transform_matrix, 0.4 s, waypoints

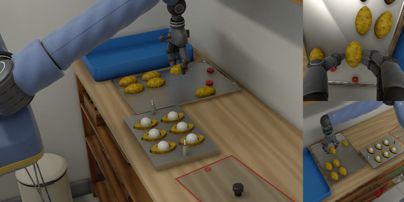R 836 48 78, 1 0 -100, 11 99 0, 46, tips 0 -35 176, 15 34 178, -15 34 178. Base. Camera -160 -1623 958, 40 79 -47, 87 -48 -6
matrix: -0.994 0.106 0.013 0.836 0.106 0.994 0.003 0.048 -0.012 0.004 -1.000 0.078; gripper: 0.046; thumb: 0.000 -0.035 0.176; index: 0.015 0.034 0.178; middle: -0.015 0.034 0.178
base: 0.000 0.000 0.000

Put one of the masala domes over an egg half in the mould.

matrix: -0.992 0.126 0.001 0.744 0.126 0.992 0.001 -0.077 -0.001 0.002 -1.000 0.114; gripper: 0.031; thumb: 0.000 -0.030 0.176; index: 0.015 0.030 0.178; middle: -0.015 0.030 0.177
base: 0.000 0.000 0.001
